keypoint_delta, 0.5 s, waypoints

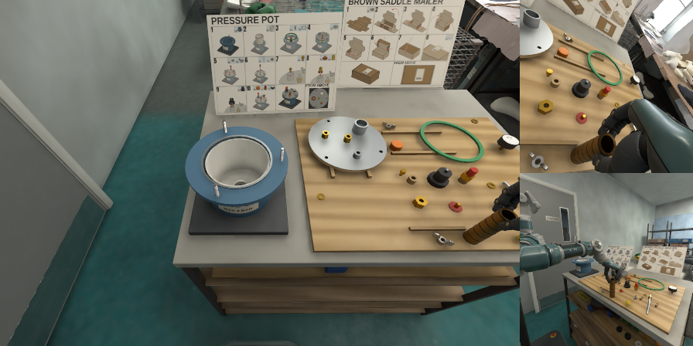R 483 428 228, 1 100 0, 46 0 89, 24, tips 15 26 124, 23 65 125, 5 65 125, -9 40 58, -21 40 53. Base. Head 0 52. Camera 541, 0 78 62, 100 0 0

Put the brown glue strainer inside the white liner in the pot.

R499482501508500513494500486t502521494i499490497m500490496r499502497l499503497
